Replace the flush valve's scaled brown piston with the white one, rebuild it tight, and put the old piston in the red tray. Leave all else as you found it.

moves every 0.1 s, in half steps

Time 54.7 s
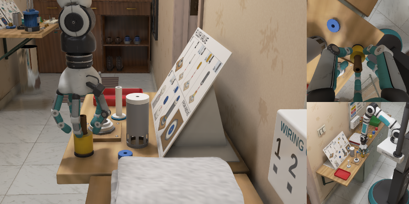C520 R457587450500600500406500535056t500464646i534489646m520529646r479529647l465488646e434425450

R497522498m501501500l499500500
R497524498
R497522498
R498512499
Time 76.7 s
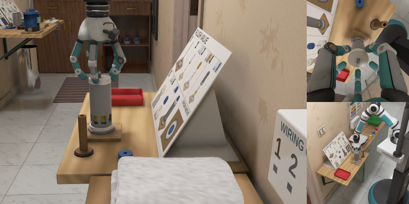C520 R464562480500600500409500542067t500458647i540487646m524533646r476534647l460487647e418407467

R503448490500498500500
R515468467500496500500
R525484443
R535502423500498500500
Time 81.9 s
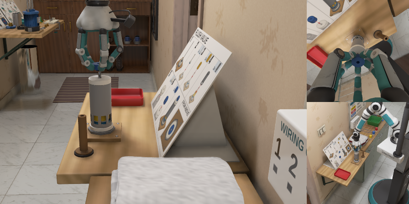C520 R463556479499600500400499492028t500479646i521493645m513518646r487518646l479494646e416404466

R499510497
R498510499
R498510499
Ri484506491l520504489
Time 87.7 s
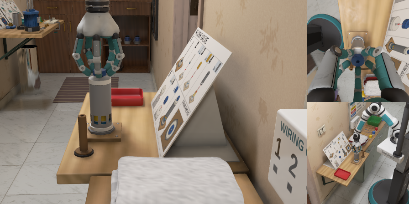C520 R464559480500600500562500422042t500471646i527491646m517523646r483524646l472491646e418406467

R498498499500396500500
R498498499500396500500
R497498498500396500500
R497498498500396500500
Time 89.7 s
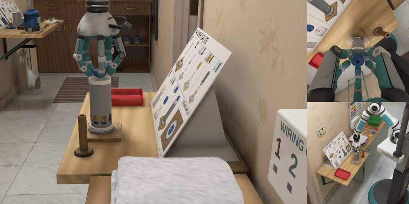C520 R464559479500600500400500507042t500471646i527491646m517523646r483524646l472491646e418406467

R498500499500466500500
hold
hold
Ri501500500r499500500
R497498498500502500500t500503500i498501500m498497500r501497500l503501500
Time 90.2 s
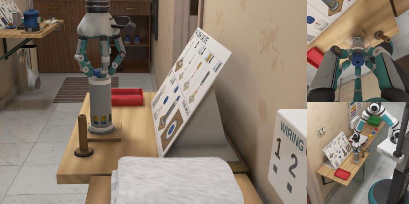C520 R464560480500600500400500492042t500471646i527491646m517523646r483524646l472491646e418406467

R497498498500506500500t500504500i497502500m497496500r502496500l504502500
R498498499500510500500t500504500l504502500
R498498499500520500500t500504500i496501500m497496500r503496500l505502500
R498498499500552500500t500504500i496501500m497496500l505502500
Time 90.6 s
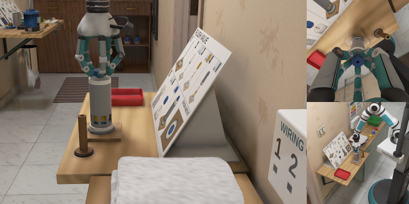C520 R464560480500600500400500506032t500476646i524492646m514519647r486519646l477493647e418407467

R498498499501586498500t500504500r503497500
R497498498501602498500t500501500i500501500m499499499r500499500l502500499
R497498498500604500500t500505497i492503496m494492495r505492495l509502495
R498498499500604500500t500511494i485505492m489486491r509486491l517504491
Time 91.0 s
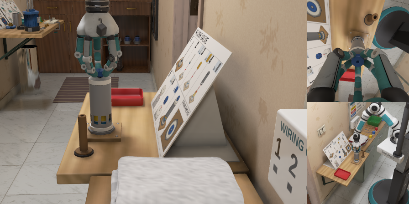C520 R464560480500600500432500573029t500477646i522493646m513518646r487518646l478493646e418406467

R499498497500606500500t500515492i481506489m487483488r512482488l521506488
R498498496500606500500i481506489m486483488l521507488
R498496496500604500500i481506489
R497496498500604500500r511482488
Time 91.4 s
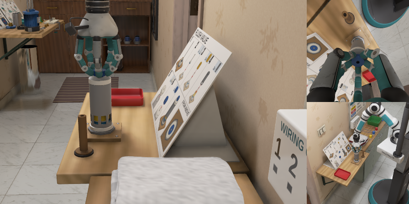C520 R464560480500600500504500600027t500478646i521494645m513517646r488518646l479494646e418407467

R498498499500606500500m486483487
R497496498500606500500t500514492
R497496498500604500500
R497498498500604500500
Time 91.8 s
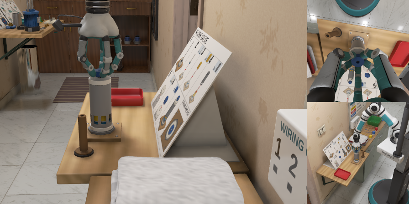C520 R464560480500600500574500567027t500478646i521494645m513517646r488518646l479494646e418407467

R497496498500606500500
R497496498500606500500
R498498496500604500500
R497498498500604500500
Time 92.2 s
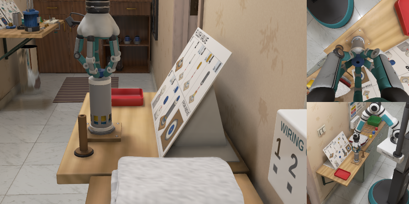C520 R464560480500600500600500494027t500478646i521494645m513517646r488518646l479494646e418407467

R497498498500604500500
R497498498500604500500
R497498498500606500500m486483488r510481489
R497498498501606498500
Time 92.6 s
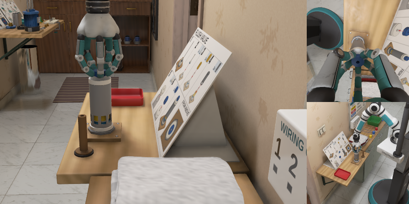C520 R464560480500600500565500424027t500478646i521494645m513517646r488518646l479494646e418407467

R497498498501604498500
R498498499500604500500
R498498499500606500500
R498498499500606500500
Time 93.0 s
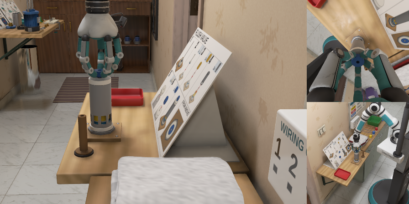C520 R464560479500600500492500400027t500478646i521494645m513517646r488518646l479493646e418407467

R498498499500604500500
R498498499500604500500i481504490
R498498499500604500500
R498498499500604500500
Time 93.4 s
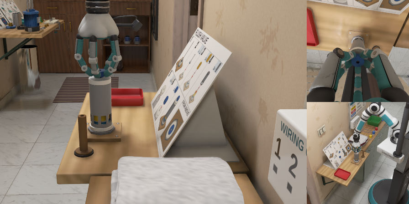C520 R464560480499600500424500435027t500478646i521493645m513517646r488518646l479493646e418407467

R498498499500578500500
R498498499498536499500
hold
R498498499501500498500
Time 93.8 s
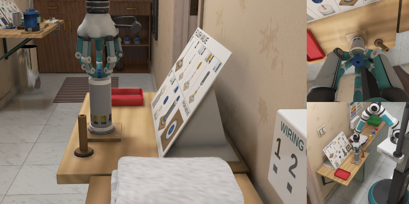C520 R464560480500600500410500457027t500478646i521493645m513517646r488518646l479493646e418407467

hold
hold
Rt500514493m487484489r509482489
R498496499500496500500t500507497i491502496m493492495r505491495l510504495
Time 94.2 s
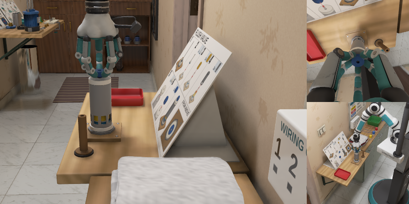C520 R464560480500600500410500457027t500478646i521493645m513517646r488518646l479493646e418407467

R498496499500494500500t500499500i499500500m500499500r501500500l500500501
R498496499500490500500i501500500m501500500r500501500l499500500
R498496499500480500500m501500500
R498498499500448500500t500500499i500500499m500500499r500500499l500500499
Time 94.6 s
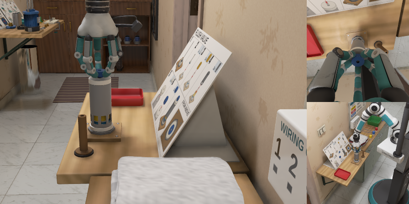C520 R464560480500600500417500445031t500476646i523493646m514519647r486519646l477492647e418407467

R497498498500414500500t500499499i501499499m501501499r499501499l499500499
R498498496500398500500t500496500i503498499m502502499r498503499l496499499
R499498497500396500500t500496500i503498500m502502499r498503500
R498498499500396500500i502499500m502502500l497499500
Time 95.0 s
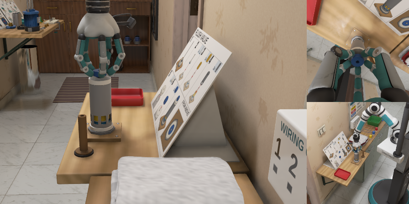C520 R464560479500600499478499403037t500473646i526492645m515521645r485522646l474492646e418407467

R497498498500396500500t500499501i501500501m502502501r499502501
R497498498502396501500t500499501i501500501m501502501r499501501l499500501
R498498499502394501500
R498498499500394500500
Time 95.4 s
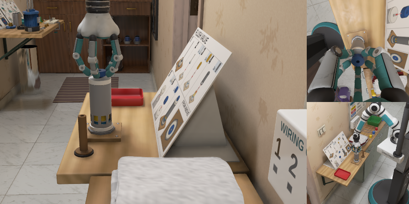C520 R464560479500600500554500416041t500472646i527492646m517523646r484523647l473491647e418407467

R498498499501396498500
R497498498500396500500i501500500
R497498498500396500500
R498498499500396500500
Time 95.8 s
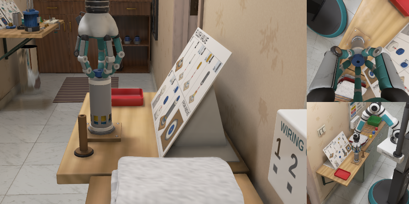C520 R464560480500600500598500479041t500471646i527492646m516523646r484523647l473491647e418407467

R498498499500396500500
R498498499500396500500
R498498499500394500500
R497498498500394500500
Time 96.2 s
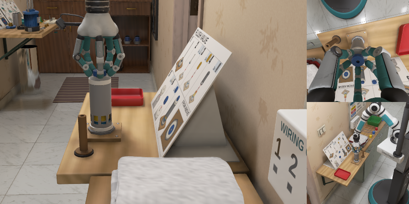C520 R464560480500600500583500556041t500471646i528492646m516523646r484523647l473491647e418407467

R497498498500396500500
R499498497500396500500
R499498497500396500500
R498498499500396500500
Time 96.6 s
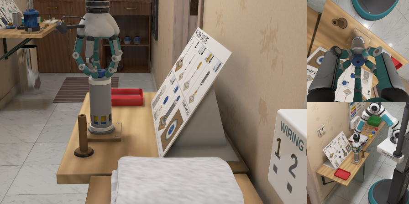C520 R464560479500600500528500596041t500471646i528492646m516523646r484523647l473491647e418407467

R497498501500396500500
R498498499500396500500
R497498498500394500500
R497498498500394500500
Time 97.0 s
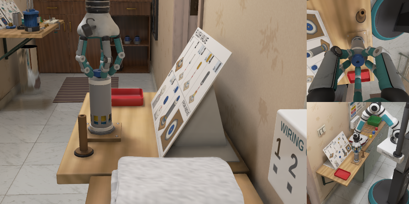C520 R464560479500600500443500582041t500471646i528492646m516523646r484523647l473491647e418407467

R498498499500396500500
R498498499501396498500
R498498499501396498500
R497498498500396500500
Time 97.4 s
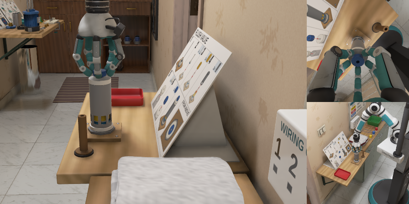C520 R464560480500600500401500517041t500471646i528492646m516523646r484523647l473491647e418407467

R497498498500422500500
R498498499500466500500
hold
R498498499500500500500
Ri501499500
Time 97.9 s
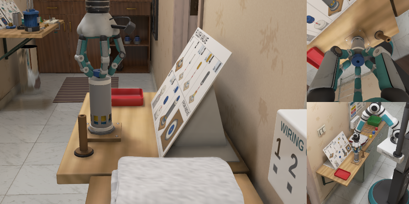C520 R464560480500600500400500492041t500471646i528491646m516523646r484523647l473491647e418407467

R498498496500502500500t500504500i497500500m498497500r502497500l504501500
R498498496500504500500t500505500i496501500m497496500r503496500l505501500
R498498499500508500500t500505500r503496500l505502500
R498498499501512498500t500505500i496501500m497496500r503496500l505502500
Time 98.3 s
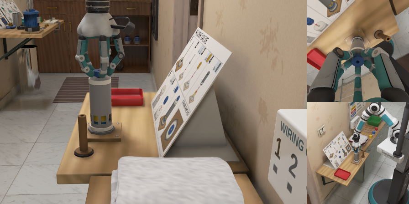C520 R464560480500600500400500496032t500476647i524492646m514520647r486520647l477493647e418407467

R498498499501538498500i496501500m498497500r500499500
R497498498500576500500t500499500m500499500l501500500
R497500498500598500500t500504498i497501499m497496498r503495498l506501498
R498500499500604500500t500510495i491503495m492490494r508488494l513503493
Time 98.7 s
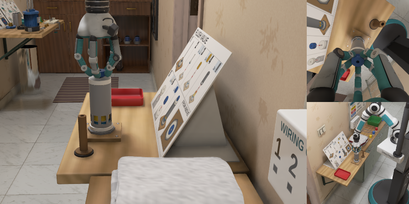C520 R464560480500600500414500552030t500477647i522492646m514518647r487519647l478494647e418406467

R498498499500604500500t500515493i485506491m488486490r512483490l520505489
R497498498500604500500m488486490
R497498498500606500500l518505490
R497498498500606500500t500513494i486505493m488487491r510485491
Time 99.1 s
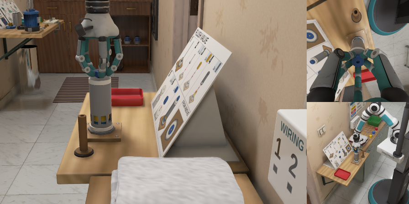C520 R464560480500600500477500597028t500478646i521493645m514517646r487518647l479494646e418407467

R497498498500604500500r510486491l517504491
R497498498500604500500t500512494
R498498499500606500500
R498498499500606500500i487504493m489488491
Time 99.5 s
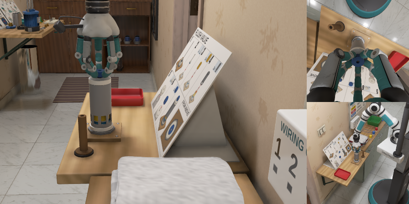C520 R464560480500600500553500585028t500478647i521493646m513517646r487518647l479494647e418407467

R498498499500604500500r510487491l516504491
R498498499500604500500m489488492l516504492
R498498499501604498500m488488492
R498498499501606498500l517504491
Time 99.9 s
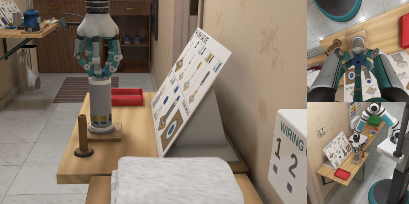C520 R464560480500600500598500522028t500478647i521493645m513518646r487518646l479494647e418407467

R498498499500606500500
R498498499500604500500
R498498499501604498500
R499498497501606498500
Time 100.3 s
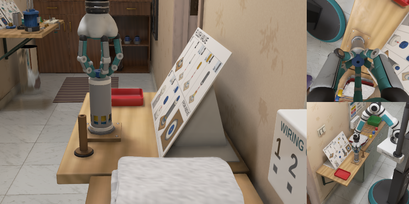C520 R464560480500600500584500445028t500478647i521493645m513518646r487518646l479494647e418407467

R499498497500606500500
R498498499500604500500
R498498499500604500500
R499498497500604500500
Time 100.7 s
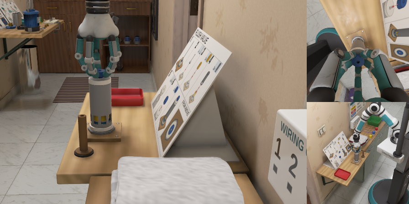C520 R464560480499600500520500402028t500478647i521493645m513518646r487518646l479494647e418407467

R499498497500604500500
R497498498501606498500
R497498498499606497500m487488491r511487491
R497498498500604500500
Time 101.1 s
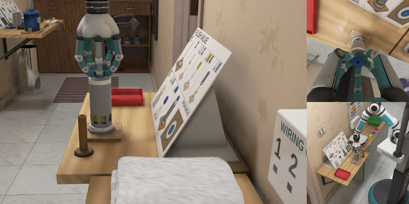C520 R464560480500600500452500412028t500478647i521493645m513518646r487518646l479494647e418407467

R498498499500604500500
R498500496500592500500
R498498496500552500500
hold
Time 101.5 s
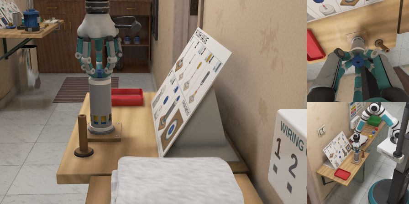C520 R464560480500600500410500457028t500478647i521493645m513518646r487518646l479494647e418407467

hold
Ri488503494m489488492r510488492l516504492
R497496498500494500500t500505498i494501498m495495497r505494497l507502497
R497496498500488500500t500499500i501500500m500500501r500500501l500500501
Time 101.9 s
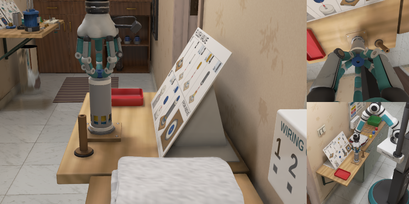C520 R464560480500600500411500455029t500477647i521493646m513518646r487519647l479493647e418407467

R497498498500478500500m500501500r500501500l499500500
R498498499500446500500m500501499r500501499
R498498499500414500500t500500499i500500499m501501499r500501499l500500499
R498498499500398500500t500498499i501499499m502501499r499502499l499500499
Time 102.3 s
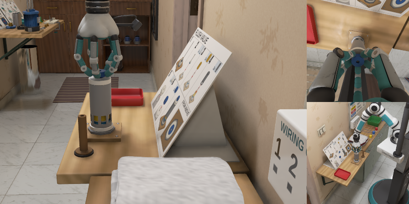C520 R464560480500600500442500419032t500476647i523493646m514520646r486520646l477492647e418407467

R497498498500396500500t500494500i505497500m504504500r497504500l494499499
R497498498500396500500i506497501
R498498499500396500500t500497500i504499501l496499500
R499498497500394500500i501500501
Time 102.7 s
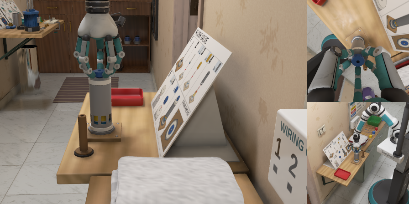C520 R464560480500600500517500401042t500471646i528491646m517523646r483524647l472491646e418407467

R499498497500394500500
R498498499501396498500
R498498499501396498500
R497498498500396500500
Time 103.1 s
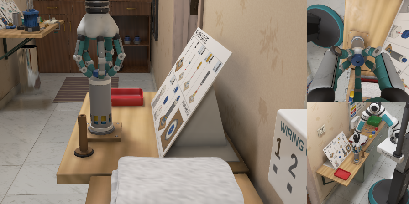C520 R464560479500600500582500443042t500471646i528491647m517524646r483524647l472491646e418407467

R497498498499396502500
R498498499500396500500
R498498499500396500500
R498498499500396500500
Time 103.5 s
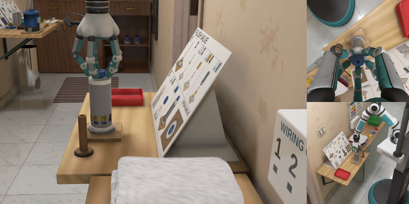C520 R464560479500600500598500519042t500471646i528491647m517524646r483524647l472491646e418407467

R498498499500394500500
R498498499500394500500
R497498498500396500500
R497498498500396500500
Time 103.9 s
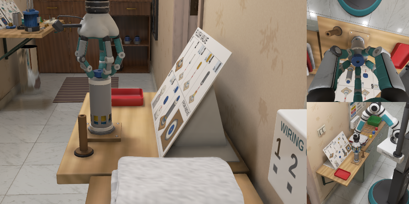C520 R464560479500600500555500583042t500471646i528491647m517524646r483524647l472491646e418407467

R498498499500396500500
R498498499500396500500
R498498499500396500500
R497498498500396500500
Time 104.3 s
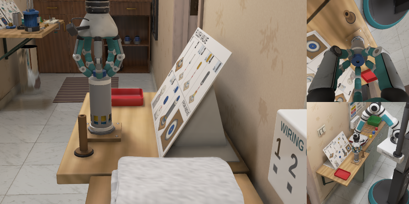C520 R464560480500600500480500598042t500471646i528491647m517524646r483524647l472491646e418407467

R497498498500394500500
R498498499500394500500
R498498499500396500500
R498498499500396500500
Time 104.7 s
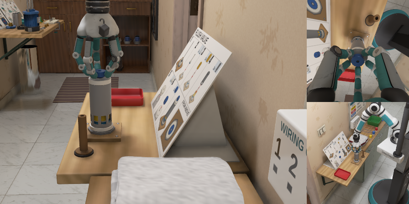C520 R464560480500600500416500554042t500471646i528491647m517524646r483524647l472491646e418407467

R498498499501396498500
R499498497501396498500
R498498496500422500500
R497498498500466500500
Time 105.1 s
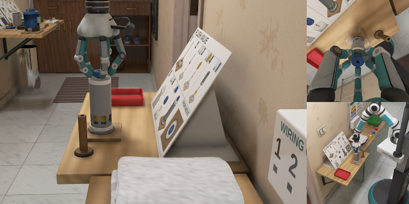C520 R464560479500600500400500493042t500471646i528491647m517524646r483524647l472491646e418407467

hold
R498498499500500500500
hold
hold
